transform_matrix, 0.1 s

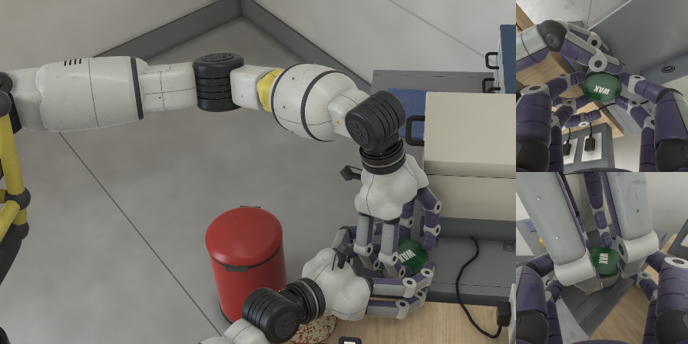R 938 240 47, 64 72 -27, 75 -66 0, 113, tips 29 -70 235, 29 69 235, -29 69 235, -29 -69 234. L 946 251 61, 19 -9 -98, 45 89 0, 70, tips 30 49 234, 29 -48 234, -29 -43 233, -29 44 233. Camera 1012 -825 1353, -23 68 -69, 97 22 -10
right matrix: 0.181 0.749 0.637 0.938 0.205 -0.662 0.721 0.240 0.962 0.000 -0.273 0.047; gripper: 0.113; thumb: 0.029 -0.070 0.235; index: 0.029 0.069 0.235; middle: -0.029 0.069 0.235; ring: -0.029 -0.069 0.234
left matrix: -0.874 0.448 0.190 0.946 0.438 0.894 -0.094 0.251 -0.212 0.001 -0.977 0.061; gripper: 0.070; thumb: 0.030 0.049 0.234; index: 0.029 -0.048 0.234; middle: -0.029 -0.043 0.233; ring: -0.029 0.044 0.233

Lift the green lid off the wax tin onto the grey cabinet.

right matrix: 0.181 0.749 0.637 0.931 0.205 -0.662 0.721 0.232 0.962 0.000 -0.273 0.051; gripper: 0.114; thumb: 0.029 -0.069 0.235; middle: -0.029 0.069 0.234; ring: -0.029 -0.070 0.234
left gripper: 0.055; thumb: 0.030 0.043 0.233; index: 0.029 -0.039 0.232; middle: -0.029 -0.041 0.232; ring: -0.029 0.041 0.233
